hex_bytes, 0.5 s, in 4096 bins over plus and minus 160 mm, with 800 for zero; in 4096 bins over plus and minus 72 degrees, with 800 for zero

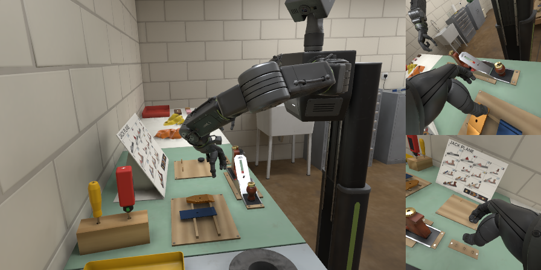R 109 328 1294, 2 93 -37, -100 0 -6, 32, tips 12 17 104, 20 62 105, 5 62 106, -8 34 56, -18 34 49. L 42 370 866, 14 99 -8, -46 -1 -89, 62, tips 13 -2 104, 20 -76 105, 5 -76 106, -8 -34 55, -18 -33 50. Base. Camera 1357, -1 27 96, 100 3 0

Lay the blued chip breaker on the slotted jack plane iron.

80480080080080080097E8008008008008008008008008008008008008008008006D9A7F97683F7725E03B9800800800800800800800800800800800800800800800800800800
